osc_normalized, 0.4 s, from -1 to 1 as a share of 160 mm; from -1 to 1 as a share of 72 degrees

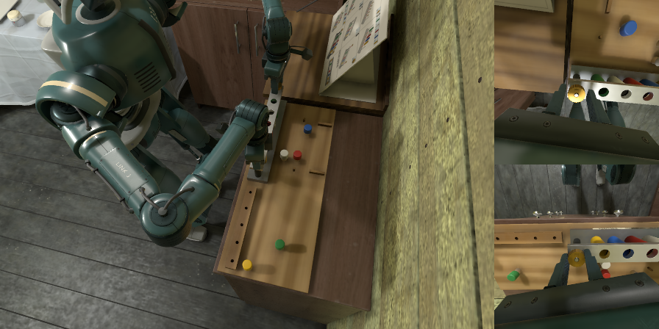R 406 -115 116, 1 0 -100, -21 98 0, 28. L 408 170 117, 0 0 -100, -13 -99 0, 39. Base. Camera 543 -554 917, -18 46 -87, 97 24 -7

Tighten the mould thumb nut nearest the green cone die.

[0.000, 0.000, 0.000, 0.005, 0.001, -0.660, 0.99, -0.002, 0.001, -0.001, 0.001, 0.000, 0.661, 0.30, 0.000, 0.000, 0.000]
